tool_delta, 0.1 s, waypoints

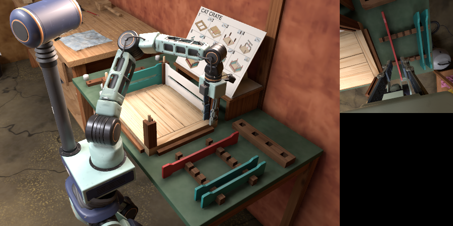R 163 751 1013, -1 100 -1, 55 0 -83, 29. Base. Camera 1001, 0 58 81, 100 0 0

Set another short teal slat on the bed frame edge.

R498610587498502500500 B500500500
